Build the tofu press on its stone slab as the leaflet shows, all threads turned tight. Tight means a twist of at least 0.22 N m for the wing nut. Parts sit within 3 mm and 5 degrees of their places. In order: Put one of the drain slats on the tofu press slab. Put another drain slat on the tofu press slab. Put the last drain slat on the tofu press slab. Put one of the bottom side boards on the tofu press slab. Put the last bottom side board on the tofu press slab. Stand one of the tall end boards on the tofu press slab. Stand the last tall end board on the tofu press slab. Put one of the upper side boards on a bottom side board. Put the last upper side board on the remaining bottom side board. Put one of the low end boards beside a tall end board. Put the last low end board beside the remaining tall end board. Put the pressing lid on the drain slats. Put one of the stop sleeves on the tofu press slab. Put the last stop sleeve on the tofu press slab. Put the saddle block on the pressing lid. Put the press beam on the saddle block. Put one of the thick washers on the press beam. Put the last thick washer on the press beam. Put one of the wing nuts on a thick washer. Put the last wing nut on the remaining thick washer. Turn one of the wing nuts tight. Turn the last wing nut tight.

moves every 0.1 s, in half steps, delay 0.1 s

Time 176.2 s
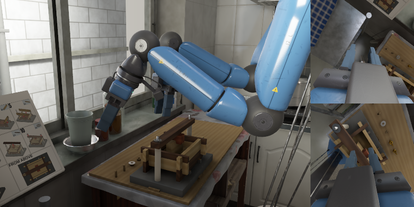C514 R505565486485599491446500584032e588540503 L466563434458591504510501599035e559545414

R531488617494556517500 L514570606498520479500
R534484615496556517500 L515570606498520477500
R541480615497554519500 L515568606496518478500
R544480614498554518500 L515568604494518479500
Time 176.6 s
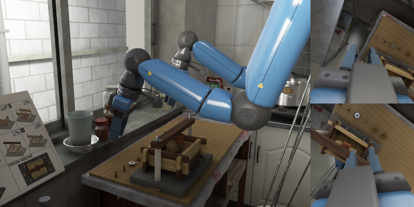C514 R513561511470595495485500599032e603545509 L470578457475597506525500597035e553542421

R548478612500554517500 L515568604495520481500
R549476614505554517500 L515568604495520481500
R551474613507556517500 L513570598495518481500
R551472615507556517500 L512570592495516481500
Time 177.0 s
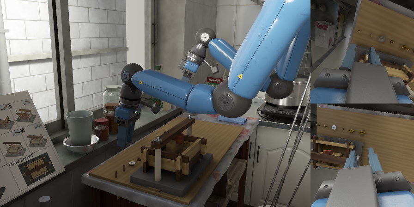C514 R525556536457590511526500596032e614546509 L474593479490599503538501592035e543536434

R550472616508554516500 L510566575495512487500
R550472616510554515500 L505560558497508493500
R552472617512556515500 L500552534499504496500
R552470617513554512500 L498542516
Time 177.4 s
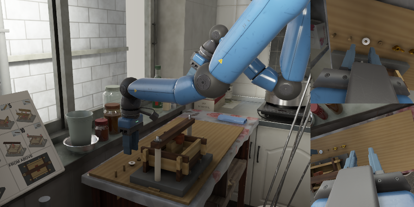C514 R537549560456583535563501577032e619547509 L477607493500600500546500589035e535527445

R551468615512544508500 L498524507
R551468613510532505500 L497508503
R549472610507518502500
R544474603 L499504503
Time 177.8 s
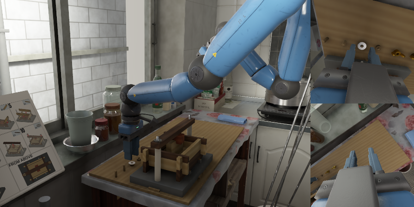C514 R549541584464577553583501556032e615546514 L477611494500600500546500589035e534525447

R538478591
R532482576
R524490557
R516494541
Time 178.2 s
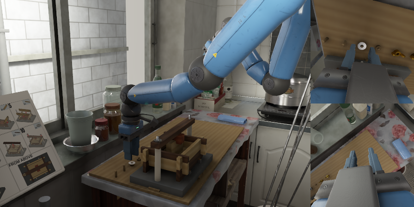C514 R558536602465577554584500555032e612545523 L477611494500600500546500589035e534525447

R507498523
hold
hold
hold
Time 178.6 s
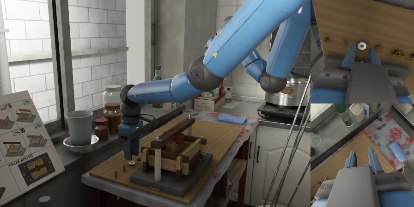C514 R559535606465577554584500555032e611544525 L477611494500600500546500589035e534525446

R500504504
hold
L497504503
hold
hold
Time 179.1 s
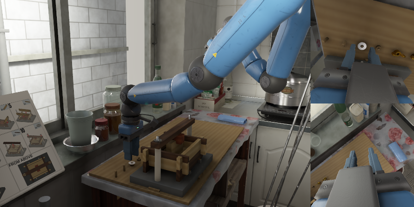C514 R559536606465577554584500555032e611544525 L477611494500600500546500589035e534525447

L497516503
L499526503500502500500
L499528503
L498524505
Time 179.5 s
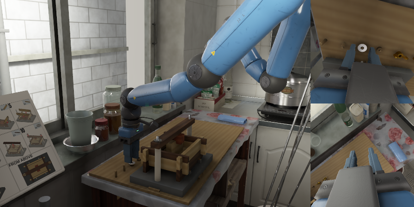C514 R559536606465577554584500555032e611544525 L477615494500600500547500588035e532523448

L498520505
L497514503
hold
hold
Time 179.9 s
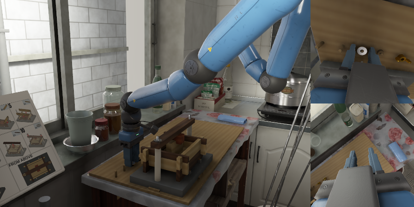C514 R559536606465577554584500555032e611544525 L477617494500600500547500588035e530521449

L498504505500500500465
hold
hold
hold
hold
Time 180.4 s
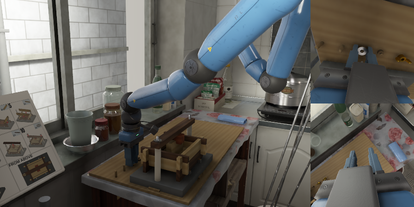C514 R559536606465577554584500555032e611544525 L477618494500600500547500588022e530521450

hold
L497484503
L500462504
L511446506
L525436514
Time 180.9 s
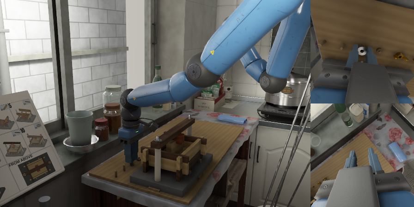C514 R559536606465577554584500555032e611544525 L477612494500600500547500588022e535527446

L545430523
L564426533499500498500
L575426537
L580426540
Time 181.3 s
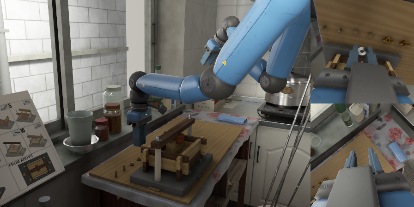C514 R559535606465577554584500555032e611544525 L488595499499600500547500588022e545533443

L584430540
L586434539
L588438539
L590446538
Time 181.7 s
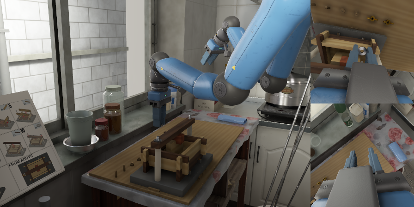C514 R559536606465577554584500555032e611544525 L507580507499600500547500588022e553536444

L588460534
L581474531
L568492525
L552504518
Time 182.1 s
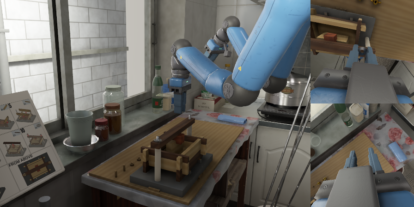C514 R559536606465577554584500555032e611544525 L526571513500600500547500588022e560537446

L530518512
L511524506
L501518504
hold
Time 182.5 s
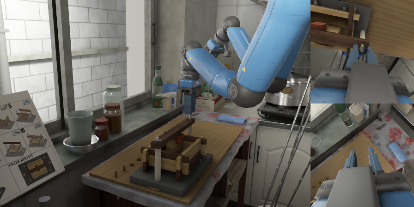C514 R559536606465577554584500555032e611544525 L532575514500600500547500588022e562537445

hold
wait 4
L500500504
hold
hold
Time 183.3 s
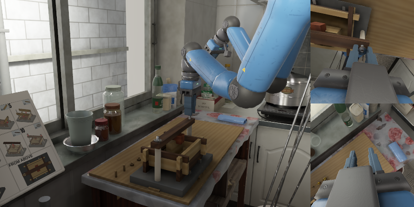C514 R559536606465577554584500555032e611544525 L532575515500600500547500588022e562537445

hold
L497506503
L497510503497498499500
L499510503
L500510504
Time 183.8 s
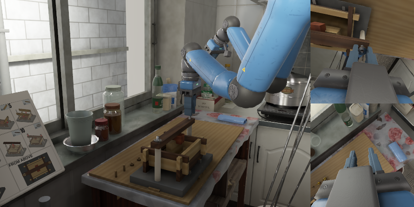C514 R559536606465577554584500555032e611544525 L532576515501600499546500589022e562537446

L500512504
L499512503
L499512503
L499512503
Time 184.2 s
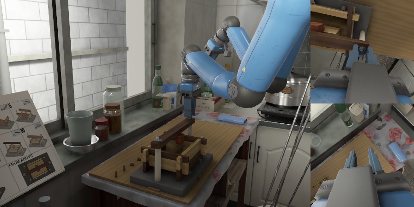C514 R559536606465577554584500555032e611544525 L532578515501600499546501589022e562537445

L499512503
L499512503
L499510503
hold
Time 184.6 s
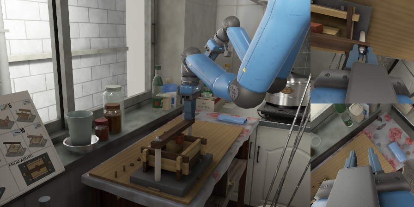C514 R559536606465577554584500555032e611544525 L532580515501600499546500589022e562538445

L499504503
hold
hold
L499504503500500500510
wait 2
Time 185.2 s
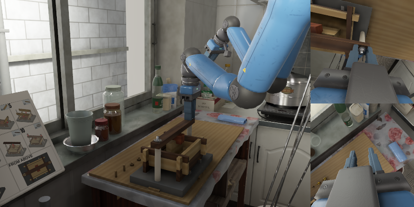C514 R559536606465577554584500555032e611544525 L532580515500600500546500589023e562538445

hold
L499494503
L499476503
L494464507500496500500
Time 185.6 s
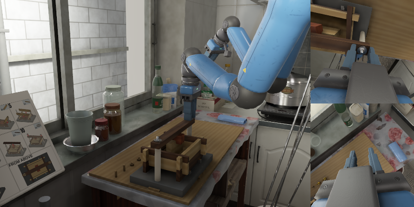C514 R559536606465577554584500555032e611544525 L532578515500600499546500589032e562537445

L487464511500486500500
L476472516500472500500
L463482521500458500500
L449494524500446500500
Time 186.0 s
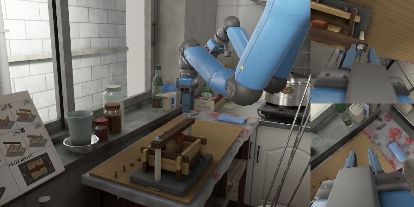C514 R559535606465576554584500555032e611544525 L528571517500600500532500595032e559535449

L442506523500438500500
L437520516500436500497
L435534508500434500500
L435544504500430500500
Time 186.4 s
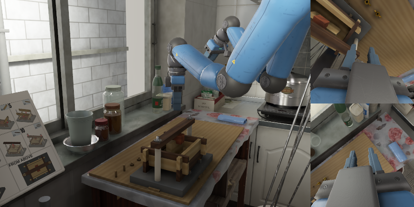C514 R559536606465577554584500555032e611544525 L515573520501600500485500599032e552530454

L435552499501430502500
L437554497501432502500
L439556498501434502500
L446552500501442502500
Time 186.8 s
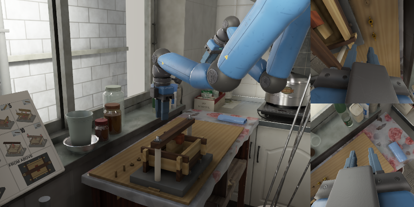C514 R559535606465577554584500555032e611544525 L502584519501600500437500578029e545526455

L454546499501450502500
L465538499500460500500
L473532502500470500500
L484522502500482500500
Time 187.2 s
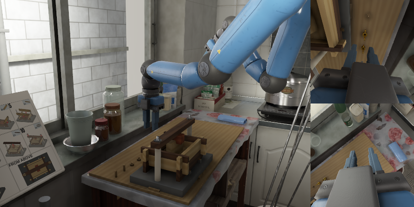C514 R559536606465577554584500555032e611544525 L493593518500600500414500551029e540522458

L493510503
hold
hold
R499504503 L499504503
R499512503e502512495 L499514503e505518492
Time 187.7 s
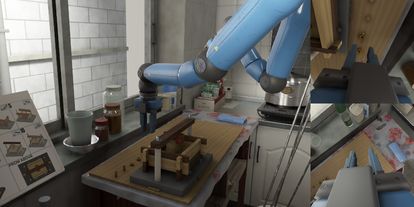C514 R559536606465577554584500555032e611544525 L491595518500600500412500547029e539521458

R499528503e500528496 L497530503e503534492
R498544505e502540495 L497544503498500501500e503546492
R498552505e503544492 L498550505e504548494
R500552504e505544490 L498552505e502548493
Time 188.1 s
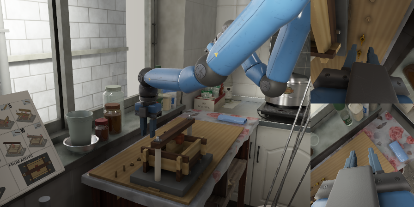C514 R559542606465577554584500555032e612552524 L491602518500600500412500547029e539528458

R499546503e502542493 L498546505e503550492
R499534503e496540501 L497532503e505552490
Re497524503 L499516503e505536490
L499506503
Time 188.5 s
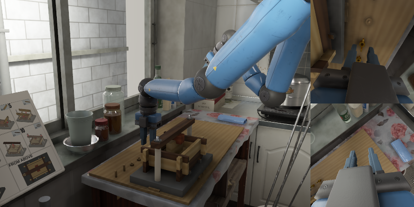C514 R559551606465577554584500555032e611559525 L491610518500600500412500547029e539537458

hold
hold
hold
L497520503
